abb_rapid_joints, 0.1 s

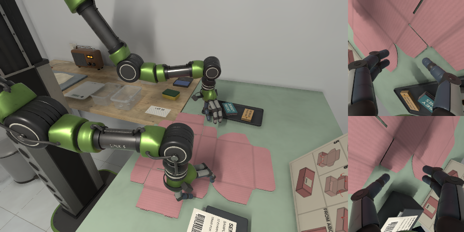R joints -17 31 60 -3 -94 -37, 664 5 60, 34 46 -82, 48 66 57, 69, tips 0 -44 146, 12 43 147, -12 43 147. L joints 20 21 75 -9 -101 -67, 601 361 57, 35 -36 -87, -61 62 -50, 70, tips 0 44 145, 12 -43 146, -12 -43 146. Torso joints 701. Base. Camera 762 -322 588, -38 71 -59, 90 44 -4
T_ROB_R: MoveAbsJ [-17.4,30.5,60.0,-3.2,-94.4,-36.5], vmax, fine, tool0;
T_ROB_R: g_MoveTo 69.4;
T_ROB_R: Set_thumb [0.0,-43.9,145.6];
T_ROB_R: Set_index [11.5,42.6,146.6];
T_ROB_R: Set_middle [-11.5,42.7,146.6];
T_ROB_L: MoveAbsJ [20.0,21.0,75.4,-9.2,-100.5,-66.8], vmax, fine, tool0;
T_ROB_L: g_MoveTo 69.8;
T_ROB_L: Set_thumb [0.0,44.0,145.5];
T_ROB_L: Set_index [11.5,-42.9,146.5];
T_ROB_L: Set_middle [-11.5,-42.9,146.5];
Set_torso [701.2];
Set_base [0.0,0.0,0.0];

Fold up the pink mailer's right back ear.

T_ROB_R: MoveAbsJ [-17.6,30.9,55.6,-3.1,-90.3,-36.1], vmax, fine, tool0;
T_ROB_R: g_MoveTo 70.0;
T_ROB_R: Set_thumb [0.0,-43.8,145.2];
T_ROB_R: Set_index [11.5,43.0,146.6];
T_ROB_R: Set_middle [-11.5,43.0,146.6];
T_ROB_L: MoveAbsJ [19.8,20.8,72.3,-9.1,-97.1,-66.0], vmax, fine, tool0;
T_ROB_L: g_MoveTo 70.3;
T_ROB_L: Set_thumb [0.0,44.5,145.5];
T_ROB_L: Set_index [11.5,-43.5,146.7];
T_ROB_L: Set_middle [-11.5,-43.5,146.7];
